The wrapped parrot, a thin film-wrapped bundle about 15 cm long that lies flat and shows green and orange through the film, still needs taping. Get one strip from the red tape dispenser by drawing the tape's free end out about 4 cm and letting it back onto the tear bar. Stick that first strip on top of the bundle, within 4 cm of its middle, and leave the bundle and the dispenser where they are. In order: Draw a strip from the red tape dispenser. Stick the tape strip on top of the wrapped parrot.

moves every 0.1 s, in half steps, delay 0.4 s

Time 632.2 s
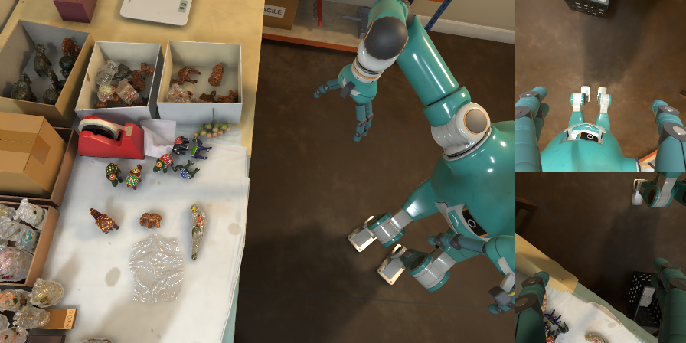C565 R572663361499600500565500424126t500425646i512574647m488574647e605639417 L616646267500600500435499576126t500575645i512426647m488426647e672616225

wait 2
R496502500499496502500
R487504499498492504500
R479508497498488505500e494510499
R471510496497482507500e490514498
R463512495495476511500e488518497
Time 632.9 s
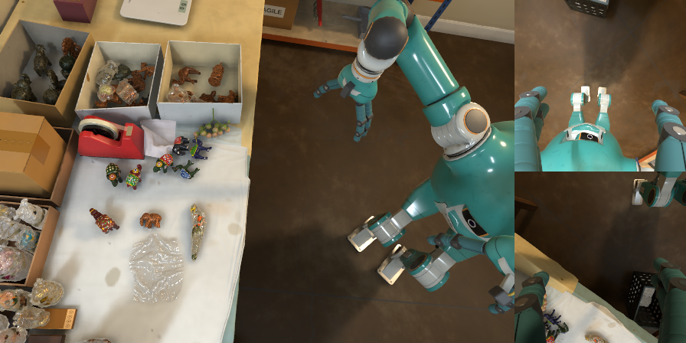C565 R572663361499600500565500424126t500425646i512574647m488574647e605639417 L616646267499600500435500576126t500575645i512426647m488426647e672616225

R455514493496472514500e489520500
R449516493497468516500e488520497
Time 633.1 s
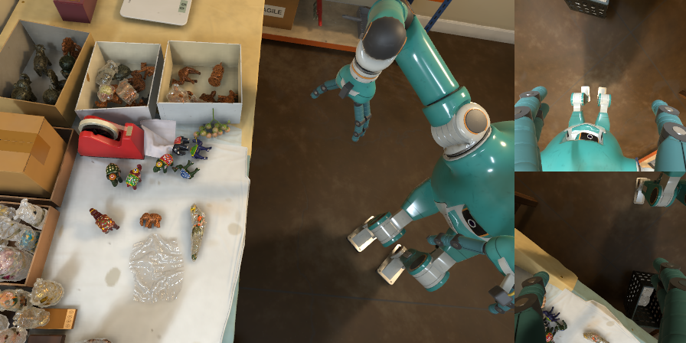C565 R570663361498600499568501426126t500425646i512574647m488574647e605640418 L616646267499600500435499576126t500575645i512426647m488426647e672616225

R442518492500464520500e486522496
R436516492503458523500e485524495
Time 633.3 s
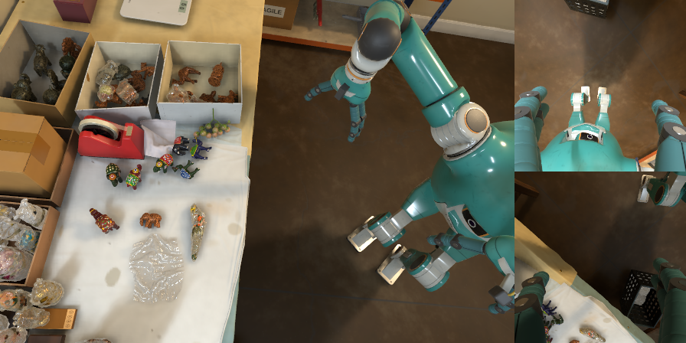C565 R567665360495600497573502432126t500425646i512574647m488574647e604641417 L616646267499600500435500576126t500575645i512426647m488426647e672616225

R430514489506454527500e484522493
R426512489510452528500e482522490
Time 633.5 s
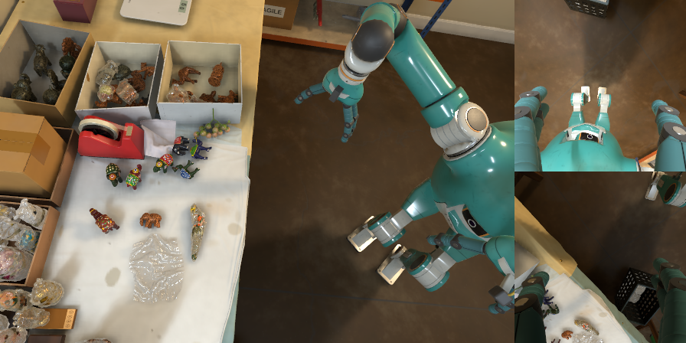C565 R561666359490599495580505440126t500425646i512574647m488574647e603643417 L616646267499600500435499576126t500575645i512426647m488426647e672616225

R424510489513450530500e480522487
R422506488519448532500e480522487
